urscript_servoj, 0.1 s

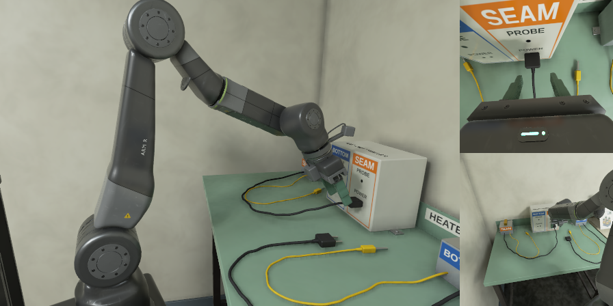R joints 6 22 91 -13 39 24, 592 -146 87, 47 -18 -86, -36 -93 0, 58. Torso joints 256. Camera 17 -554 355, 50 83 -24, 85 -52 0
servoj([0.0963, 0.3870, 1.5820, -0.2194, 0.6729, 0.4142])
rq_move(121)
set_torso([0.256])

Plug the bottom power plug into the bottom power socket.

servoj([0.1247, 0.2956, 1.7045, -0.2201, 0.6419, 0.4101])
